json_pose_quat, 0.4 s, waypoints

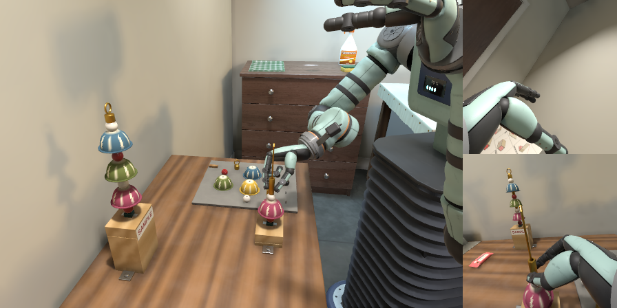R 524 70 131, 46 65 -61, 84 -55 5, 3, tips 13 27 105, 13 49 106, 6 37 55. L 546 315 475, 94 -35 1, -33 -88 -34, 81, tips 13 10 103, 18 -89 104, 3 -90 105. Base. Camera 690 601 483, -13 -88 -45, -99 16 -1
{"right": {"position": [0.524, 0.070, 0.131], "rotation": [0.191, -0.784, -0.436, -0.397], "gripper": 0.003, "thumb": [0.013, 0.027, 0.105], "index": [0.013, 0.049, 0.106], "middle": [0.006, 0.037, 0.055]}, "left": {"position": [0.546, 0.315, 0.475], "rotation": [0.004, 0.661, -0.245, 0.709], "gripper": 0.081, "thumb": [0.013, 0.010, 0.103], "index": [0.018, -0.089, 0.104], "middle": [0.003, -0.090, 0.105]}, "base": [0.000, 0.000, 0.000]}

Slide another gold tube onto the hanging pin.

{"right": {"position": [0.523, 0.069, 0.133], "gripper": 0.014, "thumb": [0.013, 0.021, 0.105], "index": [0.012, 0.058, 0.106], "middle": [0.006, 0.037, 0.059]}, "left": {"middle": [0.003, -0.089, 0.105]}}
